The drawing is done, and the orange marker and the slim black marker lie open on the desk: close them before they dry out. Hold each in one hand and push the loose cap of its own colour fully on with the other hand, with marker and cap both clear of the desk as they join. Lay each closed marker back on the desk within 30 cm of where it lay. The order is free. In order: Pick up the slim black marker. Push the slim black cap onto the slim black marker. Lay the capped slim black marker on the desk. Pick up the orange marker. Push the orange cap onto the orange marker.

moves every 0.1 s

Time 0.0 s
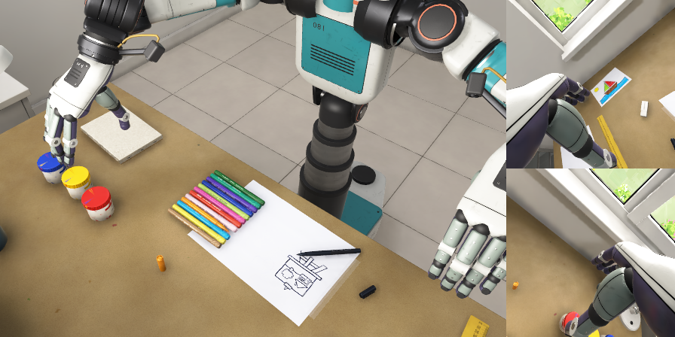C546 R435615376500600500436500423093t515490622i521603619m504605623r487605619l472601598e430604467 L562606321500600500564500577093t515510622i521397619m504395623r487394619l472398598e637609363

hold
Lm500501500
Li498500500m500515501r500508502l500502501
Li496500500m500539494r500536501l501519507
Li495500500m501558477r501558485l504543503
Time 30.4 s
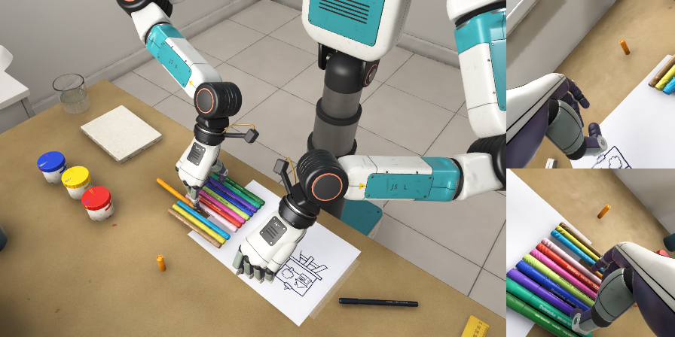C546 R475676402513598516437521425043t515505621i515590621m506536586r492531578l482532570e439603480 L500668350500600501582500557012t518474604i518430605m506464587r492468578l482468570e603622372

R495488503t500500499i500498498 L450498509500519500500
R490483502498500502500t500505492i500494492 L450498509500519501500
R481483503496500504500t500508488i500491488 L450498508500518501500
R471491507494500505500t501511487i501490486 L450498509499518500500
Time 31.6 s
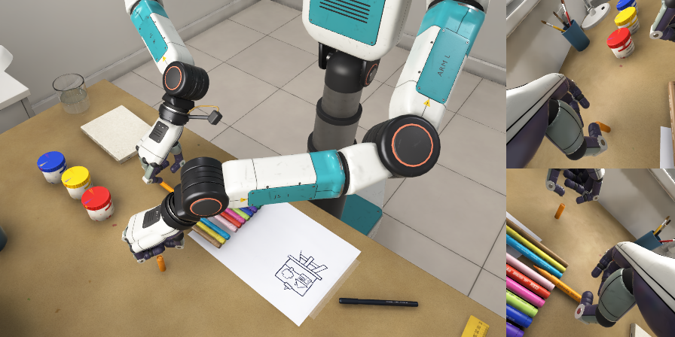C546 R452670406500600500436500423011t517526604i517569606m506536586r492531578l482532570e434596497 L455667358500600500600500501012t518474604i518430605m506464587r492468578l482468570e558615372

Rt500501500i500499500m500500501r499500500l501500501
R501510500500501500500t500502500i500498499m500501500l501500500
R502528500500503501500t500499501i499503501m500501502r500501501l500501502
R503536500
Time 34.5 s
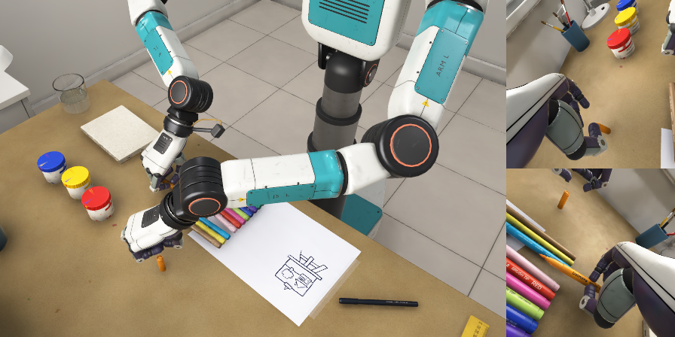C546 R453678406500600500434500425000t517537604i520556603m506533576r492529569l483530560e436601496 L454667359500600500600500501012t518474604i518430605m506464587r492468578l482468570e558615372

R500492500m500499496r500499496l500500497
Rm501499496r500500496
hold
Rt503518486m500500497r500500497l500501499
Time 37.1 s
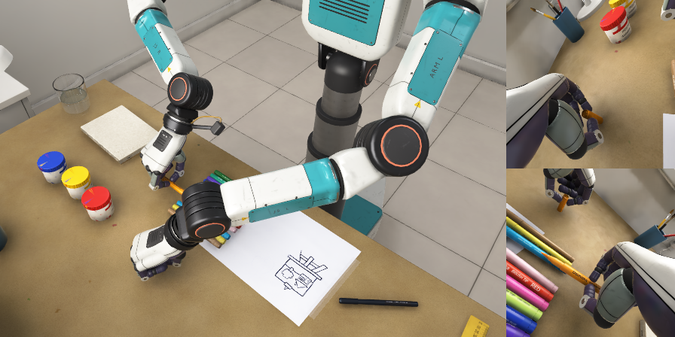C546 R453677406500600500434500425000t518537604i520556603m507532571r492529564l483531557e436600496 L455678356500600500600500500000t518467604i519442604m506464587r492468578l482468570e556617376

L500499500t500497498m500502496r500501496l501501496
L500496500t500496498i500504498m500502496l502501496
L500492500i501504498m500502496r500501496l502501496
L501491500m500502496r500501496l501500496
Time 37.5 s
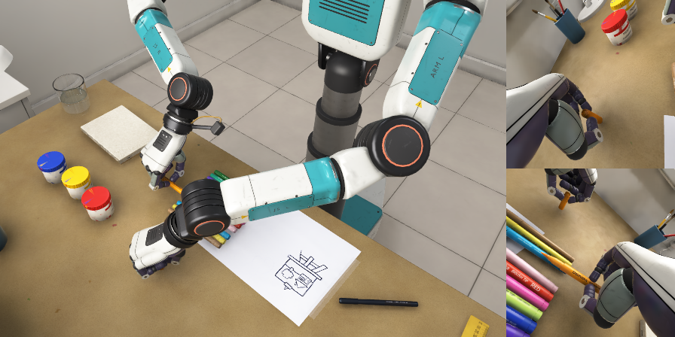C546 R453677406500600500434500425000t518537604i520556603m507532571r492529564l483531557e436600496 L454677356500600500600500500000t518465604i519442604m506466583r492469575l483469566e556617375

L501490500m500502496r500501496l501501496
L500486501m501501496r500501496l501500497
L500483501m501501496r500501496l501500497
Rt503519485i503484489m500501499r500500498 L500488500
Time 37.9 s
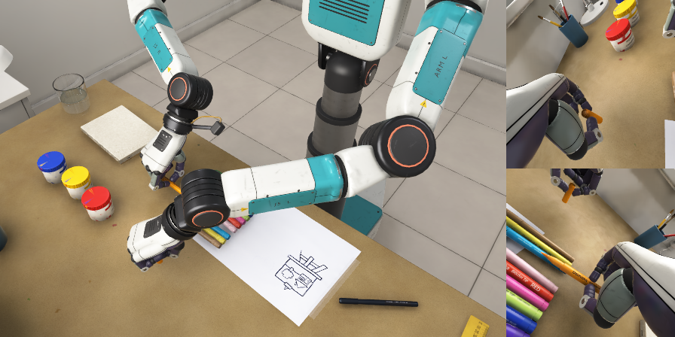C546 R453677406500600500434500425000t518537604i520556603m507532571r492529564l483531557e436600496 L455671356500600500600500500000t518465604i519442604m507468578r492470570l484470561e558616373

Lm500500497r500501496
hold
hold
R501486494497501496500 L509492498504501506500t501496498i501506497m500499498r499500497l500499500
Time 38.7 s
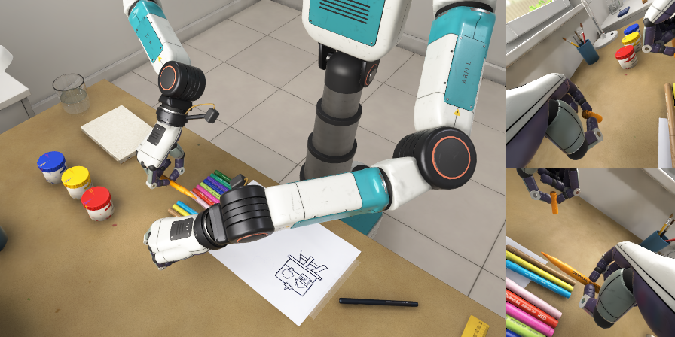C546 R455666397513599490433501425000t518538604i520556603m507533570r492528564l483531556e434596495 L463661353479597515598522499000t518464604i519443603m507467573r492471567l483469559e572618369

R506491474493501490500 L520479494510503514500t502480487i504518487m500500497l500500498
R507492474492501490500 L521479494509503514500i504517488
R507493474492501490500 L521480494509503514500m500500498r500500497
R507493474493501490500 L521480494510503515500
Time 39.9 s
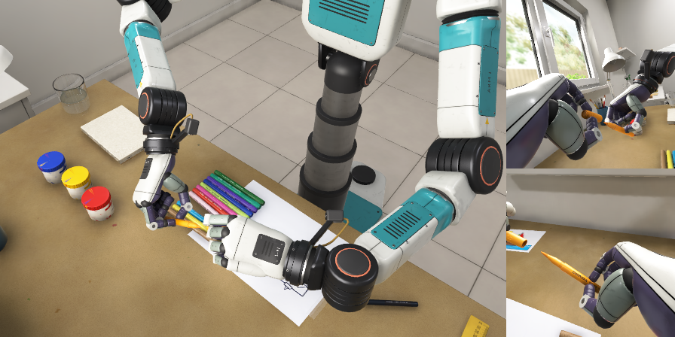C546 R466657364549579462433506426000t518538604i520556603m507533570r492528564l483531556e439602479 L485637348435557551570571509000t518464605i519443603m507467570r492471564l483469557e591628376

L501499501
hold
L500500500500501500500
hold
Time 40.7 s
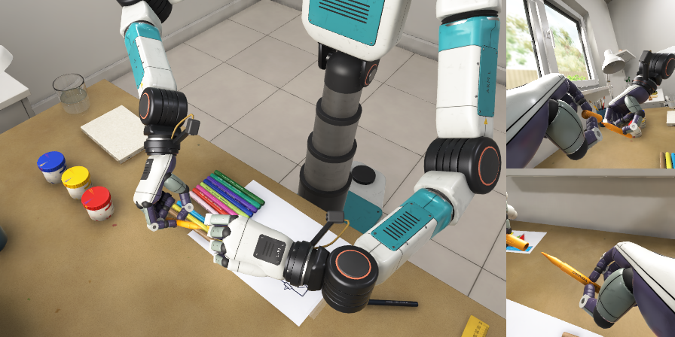C546 R466657364548579463433506426000t518538604i520556603m507533570r492528564l483531556e439602479 L485637348436557552570571508000t518464605i519443603m507467570r492471564l483469557e591629377

R501495501501498503500 L494499498497506490500
R502494500 L494500499498505493500
R503496498500500501500 L496503502
R504495497 L497503504i504517489
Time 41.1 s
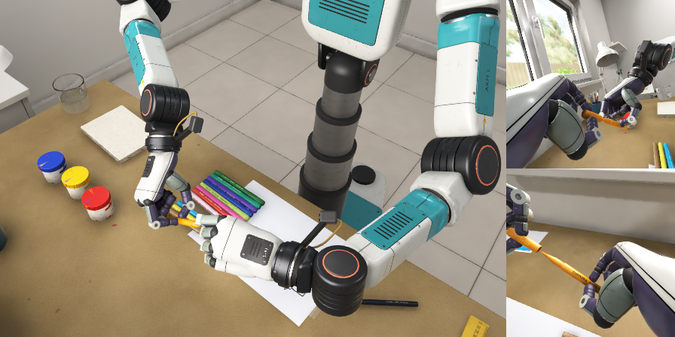C546 R467655363547581464434504425000t518538604i520556603m507533570r492528564l483531556e439601478 L483638348444563554576565502000t518464605i519443603m507467570r492471564l483469557e588625373

R505495496 L496503504
R504496496 L495503504
R504496497 L496504504
R504496497 L497503504
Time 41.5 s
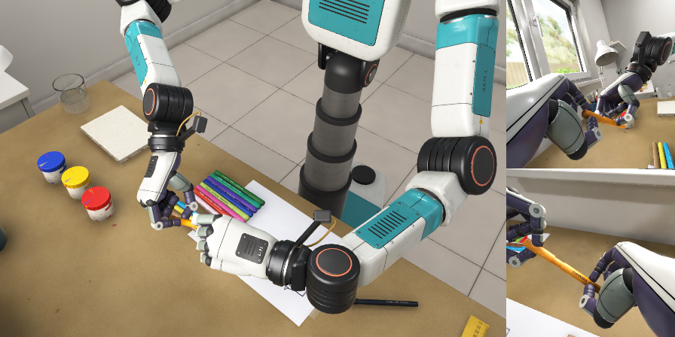C546 R468653362546581464434504425000t518538604i520556603m507533570r492528564l483531556e439601476 L481640350444563554576565502000t518463605i519443604m507467570r492471564l483469557e587626374

R504496497t503519484i503485490 L497502503
R504496497 L496502503
R504496497 L496503503
R504496498 L497503504
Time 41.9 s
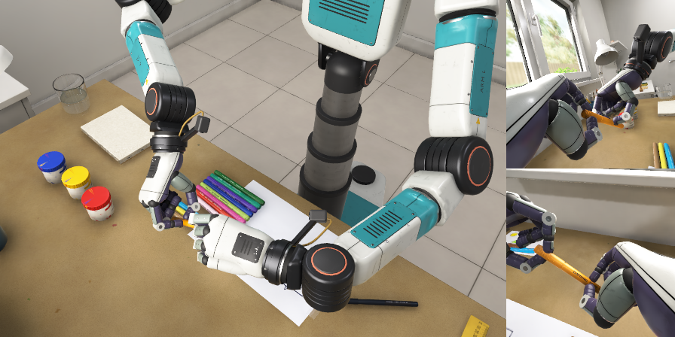C546 R470652361546581464434505425000t518538604i519556604m507533570r492528564l483531556e440601475 L480641351444563553576565503000t518463604i519443604m507467570r492471564l483469557e586626375

R506495497 L496504505
R507494495 L495505506
R508493494 L494505506
L495505507
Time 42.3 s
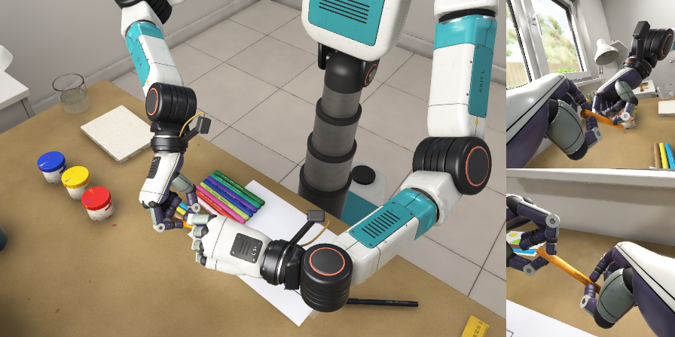C546 R470652360546581464433505426000t517538604i519557604m507533570r492528564l483531556e440601474 L479641351443563553575566503000t518463604i519443603m507467570r492471564l483469557e585627375

hold
hold
L496504507
R507494496
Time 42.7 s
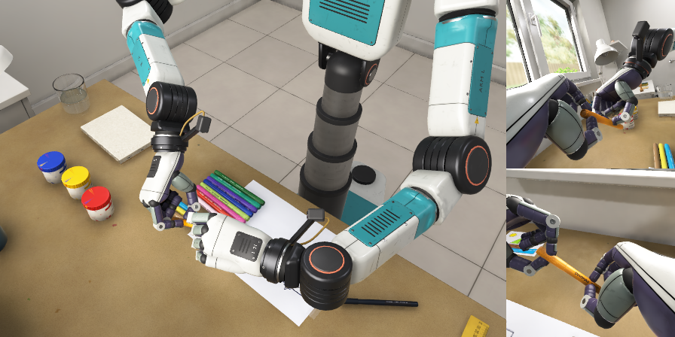C546 R470652360546581464433505426000t517538604i519557604m507533570r492528564l483531556e440601475 L479641351443563553575566503000t518463604i519443603m507467570r492471564l483469557e585627375

R505496497e499495496 L498503504
R504497499e499496498 L500501503
R502498500 L501500501
R500500502 L502499500
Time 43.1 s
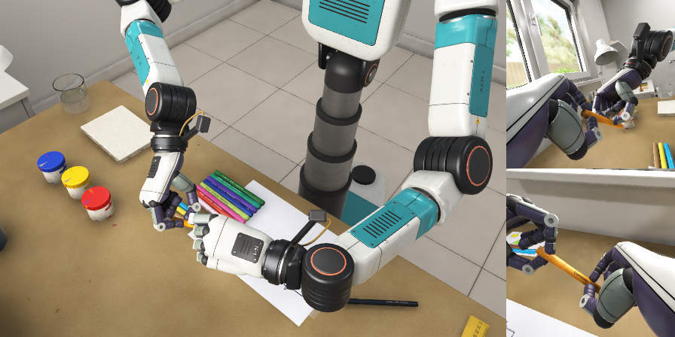C546 R470652360547581464434505425000t518538604i519557604m507533570r492528564l483531556e440600474 L479641351444563553576565502000t518463604i519443603m507467570r492471564l483469557e585626375

R499500503
R499501502 L501499501
R499501501
L501499499500500499500
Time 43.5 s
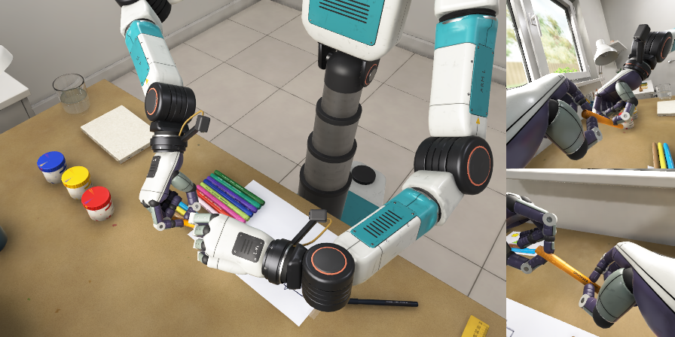C546 R470652361547581464434504425000t519538604i519556604m507533570r492528564l483531556e439600475 L480641351444563554576565502000t518463605i519443604m507467570r492471564l483469557e586626375

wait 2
R499500501 Lt502484488i503514491r500500499
Lt501494497i501505498
Lt500501500i500499500r499500500
Lr499500500
Lt500501499r500500499
Lt500501499i500500499r500500499
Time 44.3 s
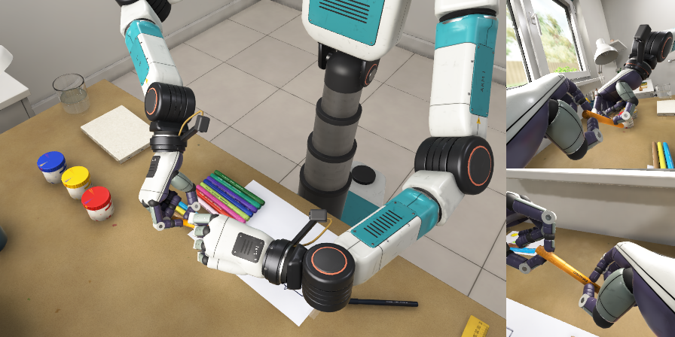C546 R470652361547581464434504425000t519538604i519556604m507533570r492528564l483531556e439600475 L480641351444563554576565502000t518465606i519440605m507467570r492471564l482469557e586626374

Lt500503500i499498500
L501499500t500507499i499493500m500500504r500500503l500500504
Lt500510499i499490501m500499506r500499506
Lt499510500i498490500m499498511l500500509
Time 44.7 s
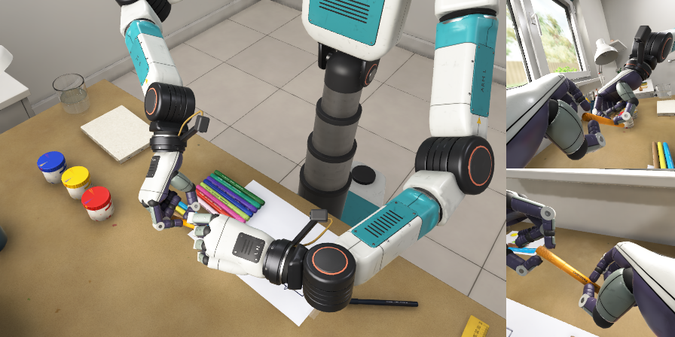C546 R470652361546581464434504425000t519538604i519556604m507533570r492528564l483531556e439600475 L480640350444563554576565502006t518472604i518434605m507467573r492471567l482469559e586626374

Lt499505500i499494500
Lm499497508r500500506l500499508
L501499500m500499503r499500505l500499506
R499501502 L504496497m500499503r499500505
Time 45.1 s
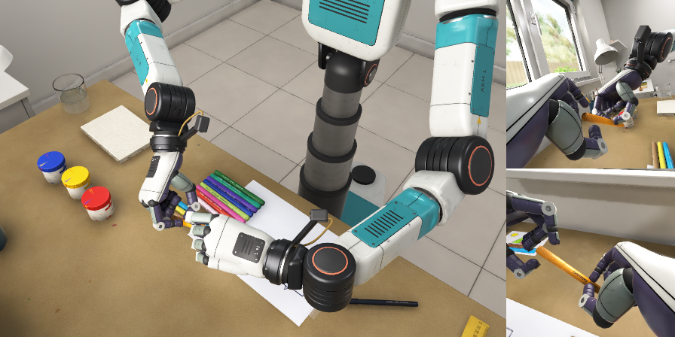C546 R470652361547581464434504425000t519538604i519556604m507533570r492528564l483531556e439600475 L480641350444563554576565502015t517477604i517428605m506465582r492470573l482469567e586626374

R496503504 L509490493m500499502r499499503
R493505506t501519483 L516480488m500499503l501499502e513491490
R492508507501500501500 L521473484t500501500i500498500r500499501e516487488
R493513504505500507500 L522481482t499504502i499495500e513489491
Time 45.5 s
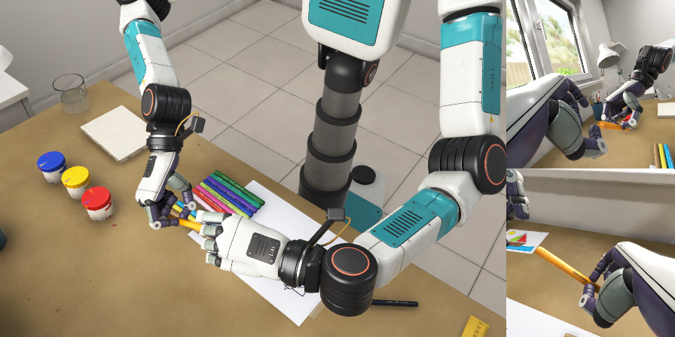C546 R467654363546581464434504425000t519538604i519556604m507533570r492528564l483531556e439601477 L485635346444564553576565502016t517477604i517428605m506464585r491469578l482468570e591623371

R495517499509500512500 L520493484t499508503i499492502m500500501
R497519495511500515500 L519500485t498511507i498490507m500500501
R497519495512501516500 L519500485t499509507i499491508
R497519496512501516500 L520500485
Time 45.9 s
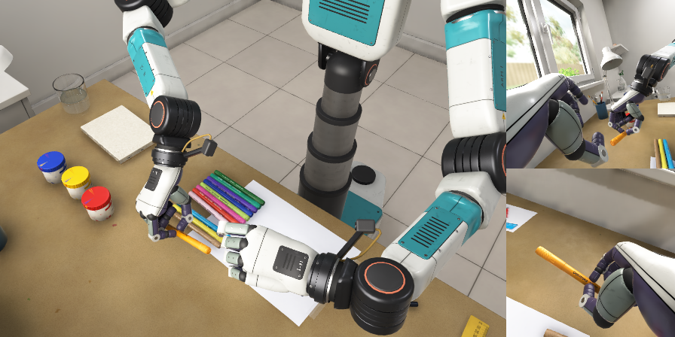C546 R465662363531592476433503426000t519538604i519557604m507533570r492528564l483531556e442601469 L494631339444563554576565502030t516486609i515418610m506464586r491469578l482468571e594620369

R497520496511500516500 L520500485
R497520496511500516500e514499472 L520500485i500500501
R498520496511501514500e516500472 L519500485
R499525497507501509500e515506481 L519499485
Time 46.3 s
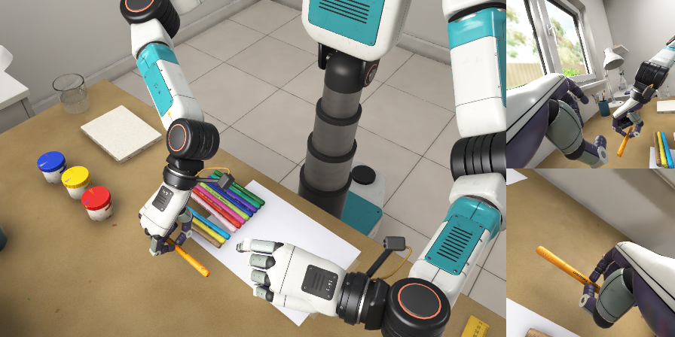C546 R462671361509599493432501426000t519538604i519557604m507533570r492528564l483531556e448601457 L502632332444563554576565502035t515490613i515415614m506464587r491469578l482468571e596618367

R499529499503500504500 L520500485
R499524501 L519500486
R500516501 L518499486
R501508500 L512499491
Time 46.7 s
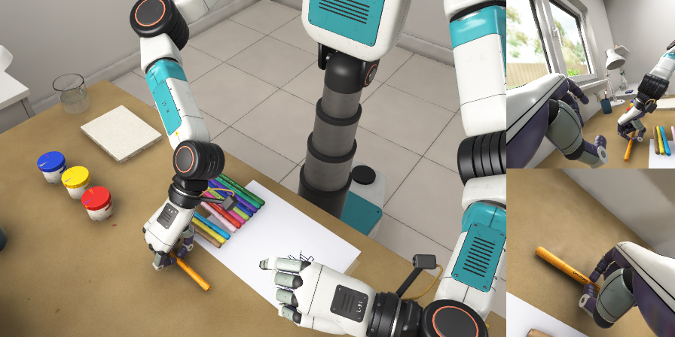C546 R462683361503600498432501427000t519538604i519557604m507533570r492528564l483531556e452605454 L511632325444563554576565502035t515490613i515415614m506464587r491469578l482468571e597615365

hold
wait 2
Rt501516488i503488493
Rt500506496i501496498r500500499
Rt500499500i500501500r500500499
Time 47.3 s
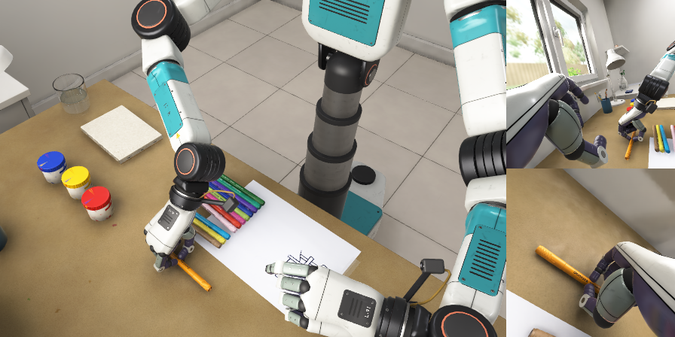C546 R462684361503600497432500427000t518538605i519557604m507533570r492528564l483531556e452606454 L512632324444563554576565502035t515490613i515415614m506464587r491469578l482468571e597615365

Rr499500500
Rt501499500r499500500
Rt501499500i500501500r500500499
Rt500496500i499502501r501500500
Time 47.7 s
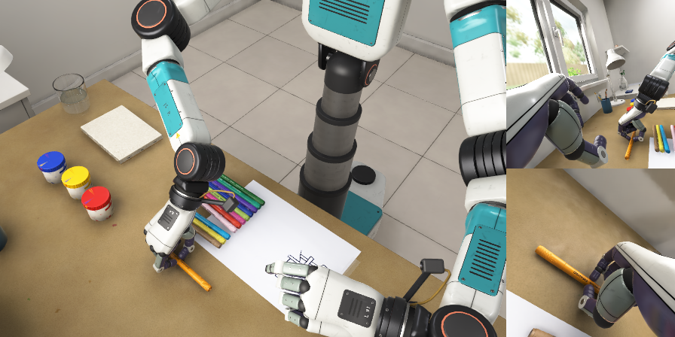C546 R462684361503600497432500427000t519536605i519559604m507533570r492528564l483531556e452606454 L512632324444563554576565502035t515490613i515415614m506464587r491469578l482468571e597615365

Rt500493501i499507501m500500504r500500503l500500502
Rt498489499i498511501m500501505l500499506
Rt499492499m500502511r499501509l500500510
Rt499496499i499504500m500501506r499501506l500500506
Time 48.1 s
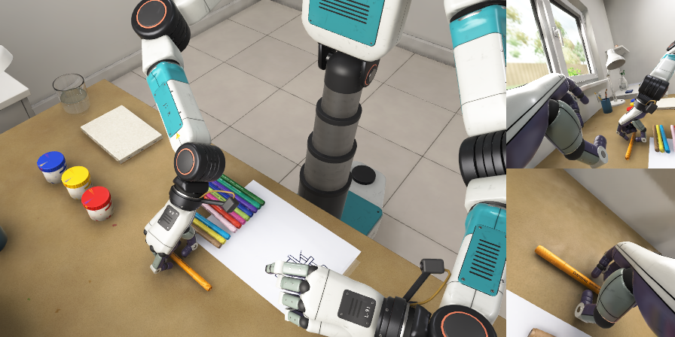C546 R462684361503600498432500427010t517526604i517569605m507533575r492529569l482530561e452606454 L512632324444563554576565502035t515490613i515415614m506464587r491469578l482468571e597615365

Rm500500508r500501504l500502508
R500498500t500501500i500499500m500501506r500501503
R500493500r500501503l500501506
R500486501r499501503
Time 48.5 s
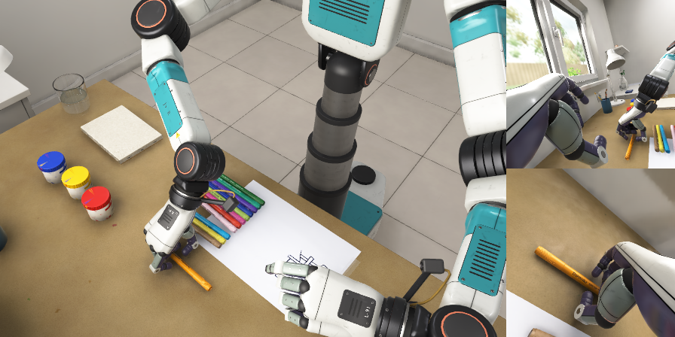C546 R462683361503600497432500427011t517526604i517569605m507534584r492530575l482532568e452605454 L512632324444563554576565502035t515490613i515415614m506464587r491469578l482468571e597615365

R500470502m499501502r499501502
R499455503t500498500i500502500m499501502e484477505
R495449510t499495501i499505500e479472510
R492451517500500500500t499492502i499508500m500501501e478474517
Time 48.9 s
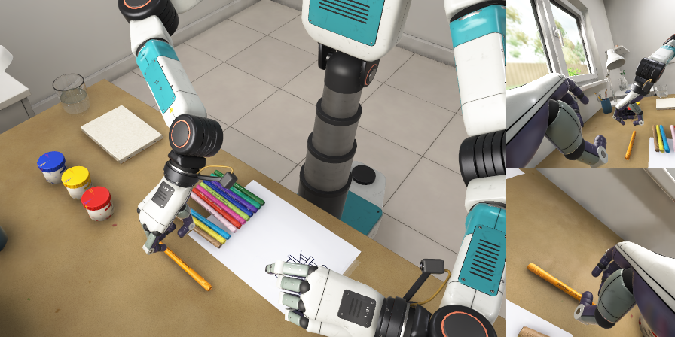C546 R461666363503600497432500427014t517525604i517571606m506535586r491531578l481532570e445597458 L512632324444563554576565502035t515490613i515415614m506464587r491469578l482468571e597615365

R490452522t498489503i498510502m500501501e479476522
R490455522t498489507i498511508e482477520
R494473514t498491507i499506507
R498491505t499495505i499505505 L500500500
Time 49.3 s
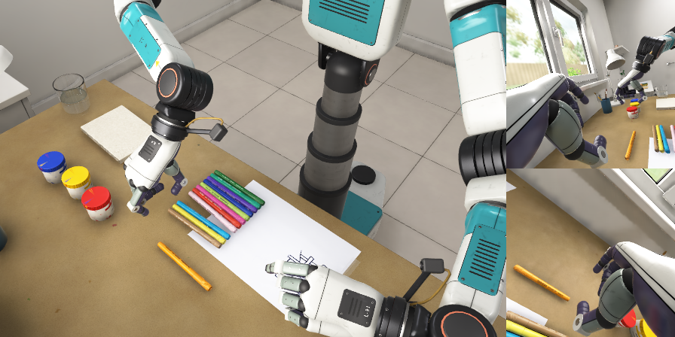C546 R457649371503600497432500427033t515512611i515583612m506536587r491531578l481532571e438588466 L512632324444563554576565502035t515490613i515415614m506464587r491469578l482468571e597615365

Ri500502502
hold
hold
R500500500
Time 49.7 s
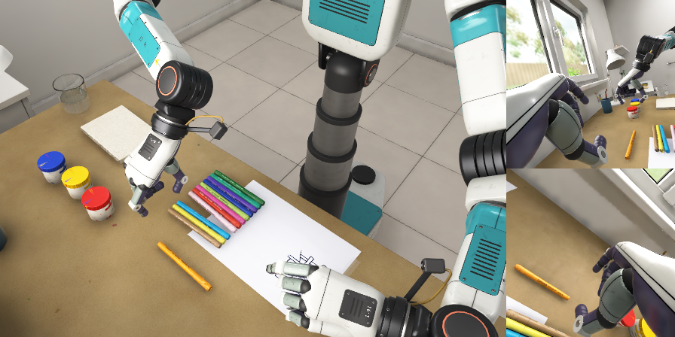C546 R458649371503600497432500427036t515510613i515585614m506536587r491531578l481532571e438588466 L512632324444563554576565502035t515490613i515415614m506464587r491469578l482468571e597615365

hold
hold
hold
R500500500
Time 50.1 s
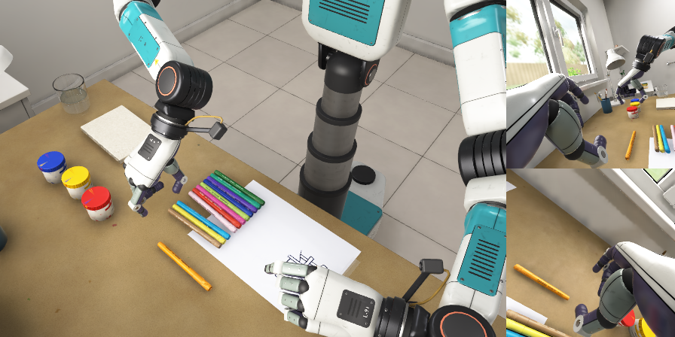C546 R457649371503600497432500427036t515510613i515585614m506536587r491531578l481532571e438588466 L512632324444563554576565502035t515490613i515415614m506464587r491469578l482468571e596615365

hold
hold
hold
hold
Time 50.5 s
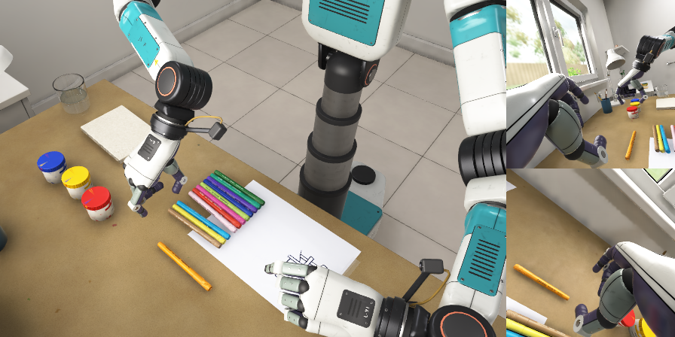C546 R457649371503600497432500427036t515510613i515585614m506536587r491531578l481532571e438588466 L512632324444563554576565502035t515490613i515415614m506464587r491469578l482468571e597615365

hold
hold
hold
hold
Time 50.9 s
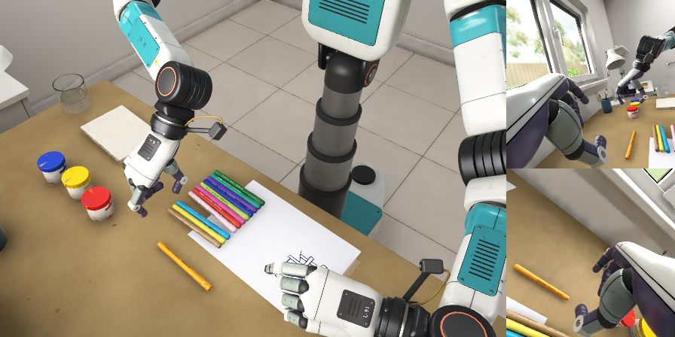C546 R457649371503600497432500427036t515510613i515585614m506536587r491531578l481532571e438588466 L512632324444563554576565502035t515490613i515415614m506464587r491469578l482468571e597615365

done
